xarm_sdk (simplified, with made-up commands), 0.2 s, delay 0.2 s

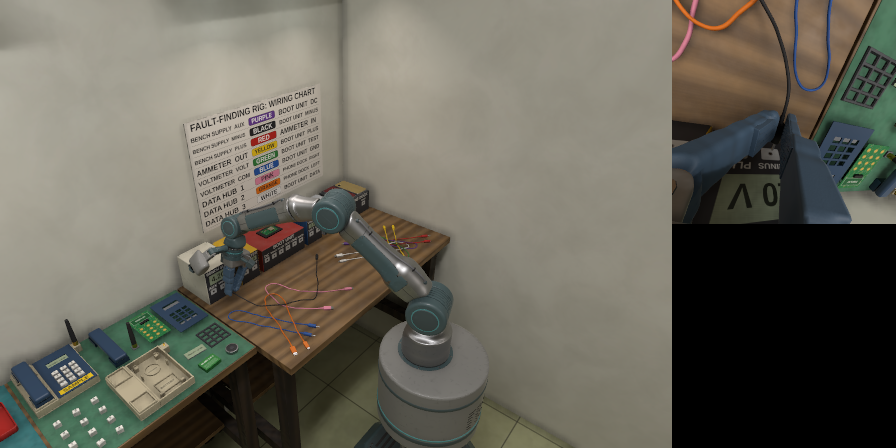R 672 255 52, 3 24 -97, 0 97 24, 8. Base. Camera -455 1008 1087, 56 -66 -51, -77 -64 -1
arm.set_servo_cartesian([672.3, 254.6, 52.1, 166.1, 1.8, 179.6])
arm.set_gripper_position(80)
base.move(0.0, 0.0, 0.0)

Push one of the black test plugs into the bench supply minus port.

arm.set_servo_cartesian([675.6, 254.0, 51.6, 166.1, 1.7, 179.5])
arm.set_gripper_position(67)
base.move(0.1, 0.0, 0.0)
